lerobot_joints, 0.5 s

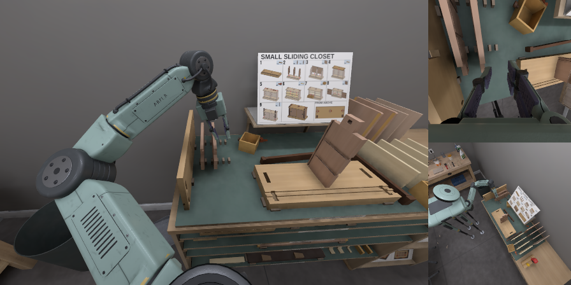R joints -54 101 59 102 -115 -98 125, 686 -57 210, 10 -31 -95, -7 -95 30, 32. Torso joints 614. Base. Camera 242 -5 507, 80 -4 -60, -6 -100 0
{"j1.pos": -53.7, "j2.pos": 101.5, "j3.pos": 59.3, "j4.pos": 102.2, "j5.pos": -114.5, "j6.pos": -98.2, "j7.pos": 125.2, "grip.pos": 26, "t1.pos": 613.6, "forward.pos": 0.0, "left.pos": 0.0, "turn_left.pos": 0.0}

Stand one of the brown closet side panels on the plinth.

{"j1.pos": -43.5, "j2.pos": 106.1, "j3.pos": 71.9, "j4.pos": 78.8, "j5.pos": -105.0, "j6.pos": -106.9, "j7.pos": 139.8, "grip.pos": 26, "t1.pos": 613.6, "forward.pos": 0.0, "left.pos": 0.0, "turn_left.pos": 0.0}
